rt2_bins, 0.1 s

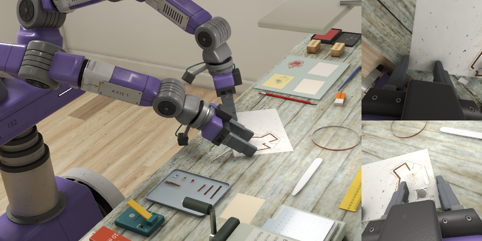R 762 69 19, 65 44 -62, 54 -84 -3, 56. L 647 191 15, 14 4 -99, 57 -82 4, 50. Camera 1311 -964 731, -51 71 -48, 84 54 -9

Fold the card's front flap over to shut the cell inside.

0 127 132 128 128 128 128 103 126 131 128 128 128 128 118
